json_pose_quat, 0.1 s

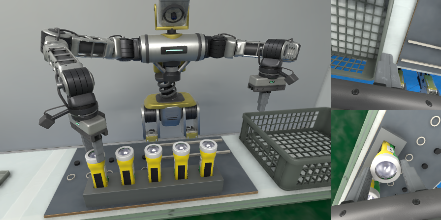R 516 -293 185, 0 1 -100, -75 -66 0, 51. L 378 284 219, 0 0 -100, -1 -100 0, 0. Base. Camera 957 -138 520, -89 10 -44, 12 99 -2
{"right": {"position": [0.516, -0.293, 0.185], "rotation": [0.002, -0.912, 0.411, 0.001], "gripper": 0.051}, "left": {"position": [0.378, 0.284, 0.219], "rotation": [0.000, -1.000, 0.005, 0.001], "gripper": 0.000}, "base": [0.000, 0.000, 0.000]}

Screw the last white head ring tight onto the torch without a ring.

{"right": {"position": [0.515, -0.294, 0.183], "rotation": [0.003, -0.793, 0.609, 0.001], "gripper": 0.049}}
